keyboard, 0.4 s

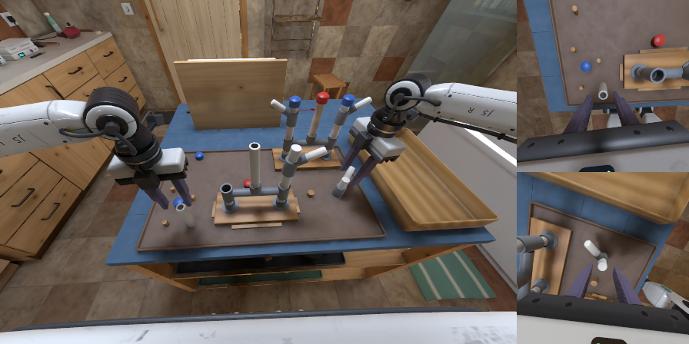R 289 422 345, -5 100 -2, 23 0 -97, 49. L -216 400 233, 0 100 0, 99 0 15, 49. Base. Head -2 50. Camera 544, 0 77 64, 100 0 0

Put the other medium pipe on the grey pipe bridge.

L> f20
